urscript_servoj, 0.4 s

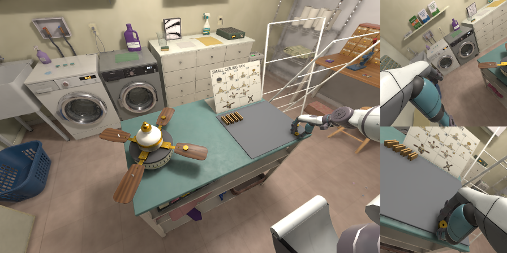R joints 109 102 -129 79 122 -21 -36, 398 -875 28, 0 -1 -100, 99 -17 0, 18, tips 21 34 154, 34 71 154, 9 74 154. L joints 13 84 45 125 89 -98 31, 454 477 558, 0 0 -100, -100 0 0, 119, tips 21 14 152, 30 -130 154, 6 -130 154. Torso joints 531. Base. Head -25 46. Camera 148 -34 688, 63 -29 -72, -42 -91 0
servoj([1.9091, 1.7823, -2.2507, 1.3717, 2.1282, -0.3752, -0.6327]) # right
rq_move(217) # right
set_thumb([0.021, 0.034, 0.154]) # right
set_index([0.034, 0.071, 0.154]) # right
set_middle([0.009, 0.074, 0.154]) # right
servoj([0.2266, 1.4595, 0.7922, 2.1804, 1.5589, -1.7047, 0.5327]) # left
rq_move(0) # left
set_thumb([0.021, 0.014, 0.152]) # left
set_index([0.030, -0.130, 0.154]) # left
set_middle([0.006, -0.130, 0.154]) # left
set_torso([0.531])
set_base([0.000, 0.000, 0.0000])
set_head([-0.4373, 0.8043])

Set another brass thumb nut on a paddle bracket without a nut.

servoj([1.8830, 1.7968, -2.2003, 1.3888, 2.0854, -0.3940, -0.5962]) # right
rq_move(251) # right
set_thumb([0.022, 0.042, 0.152]) # right
set_index([0.033, 0.069, 0.153]) # right
set_middle([0.009, 0.071, 0.153]) # right
servoj([0.2269, 1.4583, 0.7929, 2.1805, 1.5586, -1.7057, 0.5321]) # left
set_base([0.000, 0.000, -0.0004])
set_head([-0.4361, 0.8040])
